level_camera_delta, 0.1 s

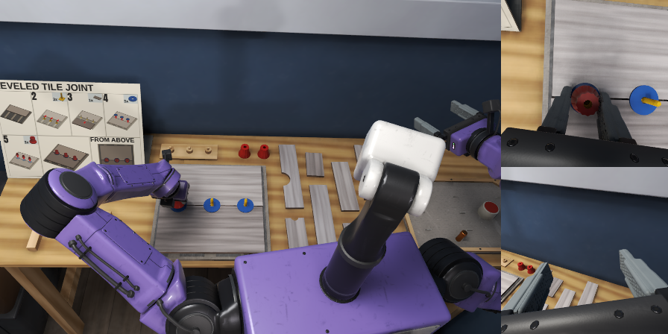R 488 655 703, -33 29 90, 89 -21 40, 94. L -157 986 665, 5 93 37, 99 -2 -11, 37. Base. Camera 1048, 5 78 62, 100 -6 0

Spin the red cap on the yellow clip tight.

R499500500500500500500 L502501500476493502500 B500500500
